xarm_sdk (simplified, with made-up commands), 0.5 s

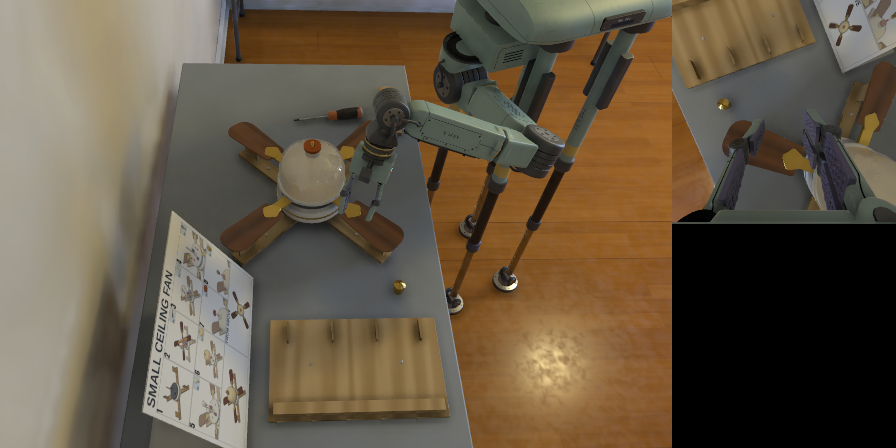R 646 290 983, 29 18 -94, 73 -67 10, 48. Base. Camera 1063 1046 2042, -27 -55 -79, -92 38 5
arm.set_servo_cartesian([645.7, 290.4, 983.3, 173.8, -19.2, 49.5])
arm.set_gripper_position(340)
base.move(0.0, 0.0, 0.0)

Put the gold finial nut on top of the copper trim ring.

arm.set_servo_cartesian([605.8, 393.0, 892.5, 177.5, -6.1, 68.5])
